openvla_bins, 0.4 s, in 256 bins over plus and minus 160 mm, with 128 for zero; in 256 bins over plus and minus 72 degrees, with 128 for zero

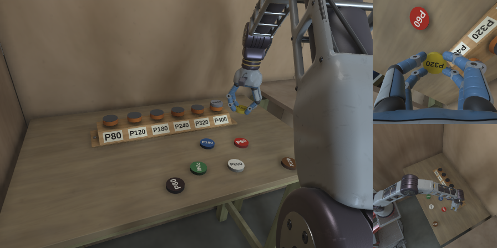R 204 -60 861, -6 86 51, -89 -28 36, 30, tips 19 -23 146, 18 23 145, -18 23 145, -18 -24 145. Camera 465, 6 -86 -50

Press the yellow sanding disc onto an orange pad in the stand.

56 106 141 132 73 96 30 128 128 128 128 128 128 128 128 128 128 128 128
